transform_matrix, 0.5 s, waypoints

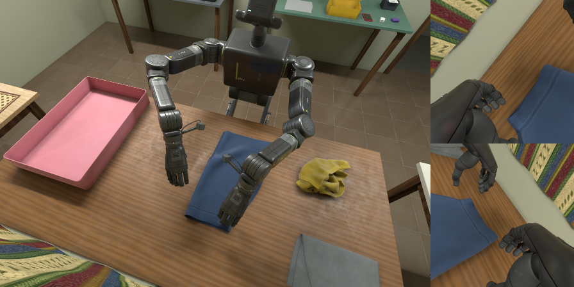R 679 -109 141, 0 0 -100, 87 50 0, 58, tips 15 10 124, 21 83 126, 4 84 125, -13 84 122, -28 85 109. L 742 99 107, -2 1 -100, -95 32 2, 58, tips 15 -10 124, 21 -83 125, 4 -83 125, -13 -84 122, -28 -86 110. Base. Camera 986 115 870, -54 -18 -82, -33 94 2
right matrix: -0.499 0.867 -0.004 0.679 0.867 0.499 0.001 -0.109 0.003 -0.003 -1.000 0.141; gripper: 0.058; thumb: 0.015 0.010 0.124; index: 0.021 0.083 0.126; middle: 0.004 0.084 0.125; ring: -0.013 0.084 0.122; little: -0.028 0.085 0.109
left matrix: -0.316 -0.949 -0.017 0.742 -0.949 0.316 0.011 0.099 -0.005 0.019 -1.000 0.107; gripper: 0.058; thumb: 0.015 -0.010 0.124; index: 0.021 -0.083 0.125; middle: 0.004 -0.083 0.125; ring: -0.013 -0.084 0.122; little: -0.028 -0.086 0.110
base: 0.000 0.000 0.000

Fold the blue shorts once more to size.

right matrix: -0.499 0.867 -0.003 0.679 0.867 0.499 0.001 -0.109 0.002 -0.003 -1.000 0.142
left matrix: -0.347 -0.938 -0.017 0.742 -0.938 0.347 0.013 0.083 -0.007 0.020 -1.000 0.108; thumb: 0.015 -0.011 0.124; little: -0.027 -0.086 0.110
base: 0.004 -0.012 0.035
